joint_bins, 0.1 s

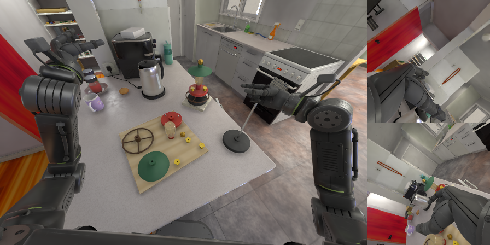R joints 21 39 7 128 75 -62 96, 498 -181 1268, 19 98 3, 94 -17 -31, 35, tips 13 6 104, 13 71 105, 5 36 63, -8 34 56, -18 32 50. L joints 35 34 0 140 -1 -76 119, 517 286 1395, 91 -37 17, -36 -93 -12, 81, tips 13 10 103, 18 -89 104, 3 -89 105, -11 -90 102, -24 -88 86. Torso joints 816. Base. Camera 139 -3 1485, 67 4 -74, 6 -100 -1

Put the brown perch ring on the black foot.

134 124 112 128 117 128 123 66 128 128 128 128 125 128 128 128 128 128 128 128 128 129 127 128 128 128 128 128 128 128 255 128 128 128 128 128 128 128 128 128 128 128 128 128 128 128 128 128 128 128
